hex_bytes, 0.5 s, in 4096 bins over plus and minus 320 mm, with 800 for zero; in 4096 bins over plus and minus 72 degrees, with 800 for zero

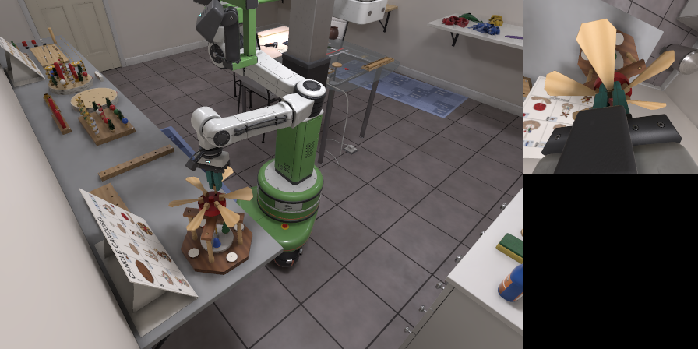R -144 688 738, 2 100 -7, 94 -4 -35, 12. Base. Camera 1718, 0 66 75, 100 -1 0

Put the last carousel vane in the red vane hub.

8078028618057DB812FEE800800800
